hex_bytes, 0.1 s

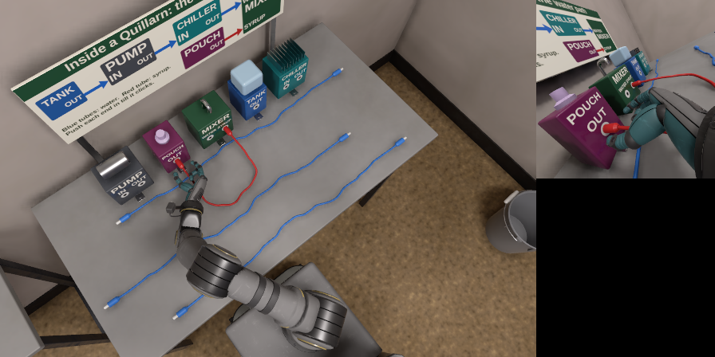R -224 1081 433, -60 22 77, 79 -1 61, 31, tips 13 9 105, 13 69 105, 5 37 63. Base. Camera 1139, 2 94 35, 100 -2 0

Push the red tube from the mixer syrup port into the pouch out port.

8568CF7CC7C67D280B9DD8008008008008008008047F97F1800800800
